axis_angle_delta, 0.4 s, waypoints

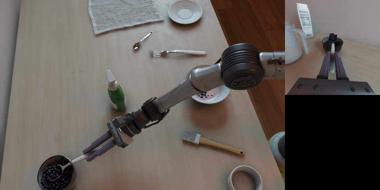R 570 432 79, 47 82 -31, 87 -50 0, 14. Camera 274 498 828, 31 -37 -88, -85 -52 -7

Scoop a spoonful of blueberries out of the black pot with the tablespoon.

position: 0.0 0.0 0.1; rotation: 0.89 -0.46 0.00 2.0; gripper: 0.0
